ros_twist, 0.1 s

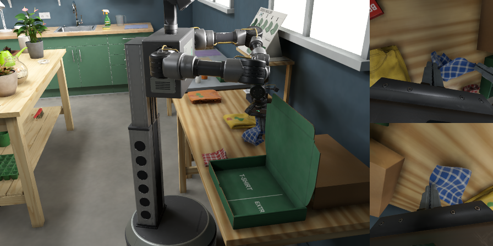R 510 -67 931, 17 11 -98, -90 43 -11, 2. L 504 86 930, 13 -24 -96, -6 -97 23, 2. Base. Camera 459 -1657 1658, -19 89 -41, 98 20 -2

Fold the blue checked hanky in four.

right_twist: {linear: {x: 0.014, y: 0.002, z: 0.049}, angular: {x: -0.03, y: 0.02, z: 0.30}}
right_gripper: {position: 0.000}
left_twist: {linear: {x: -0.014, y: 0.017, z: 0.044}, angular: {x: -0.08, y: 0.14, z: 0.69}}
left_gripper: {position: 0.000}
cmd_vel: {linear: {x: 0.000, y: 0.000}, angular: {z: 0.00}}
